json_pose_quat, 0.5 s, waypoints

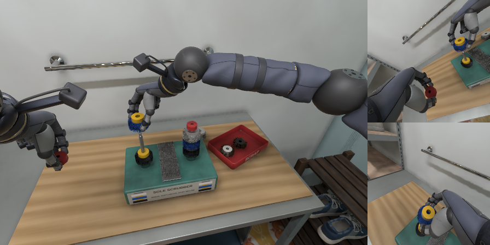R 584 260 258, -13 42 -90, 96 29 0, 48, tips 15 15 124, 24 78 125, 6 79 125, -10 42 56, -22 42 51. L 467 430 284, 0 0 -100, -100 -6 0, 25, tips 16 -26 124, 24 -66 126, 6 -66 125, -10 -43 56, -22 -42 51. Base. Camera 131 268 576, 77 -23 -60, -29 -96 0
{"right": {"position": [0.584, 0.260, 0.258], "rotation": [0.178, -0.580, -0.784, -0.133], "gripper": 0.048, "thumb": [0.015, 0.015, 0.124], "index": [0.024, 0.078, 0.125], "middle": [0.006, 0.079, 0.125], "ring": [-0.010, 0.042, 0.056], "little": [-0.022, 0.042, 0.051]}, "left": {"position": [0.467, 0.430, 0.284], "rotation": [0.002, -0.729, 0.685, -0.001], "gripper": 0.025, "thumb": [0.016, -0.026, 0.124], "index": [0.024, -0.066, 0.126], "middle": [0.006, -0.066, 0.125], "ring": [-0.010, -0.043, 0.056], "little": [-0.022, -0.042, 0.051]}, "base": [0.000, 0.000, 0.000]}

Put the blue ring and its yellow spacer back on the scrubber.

{"right": {"position": [0.583, 0.261, 0.212], "rotation": [0.183, -0.579, -0.784, -0.132], "gripper": 0.033, "thumb": [0.015, 0.030, 0.122], "index": [0.024, 0.070, 0.125], "middle": [0.006, 0.071, 0.123], "ring": [-0.010, 0.041, 0.057], "little": [-0.021, 0.042, 0.051]}, "left": {"gripper": 0.010, "thumb": [0.017, -0.040, 0.121], "index": [0.023, -0.058, 0.123], "middle": [0.006, -0.061, 0.124], "ring": [-0.011, -0.043, 0.055], "little": [-0.021, -0.042, 0.051]}}
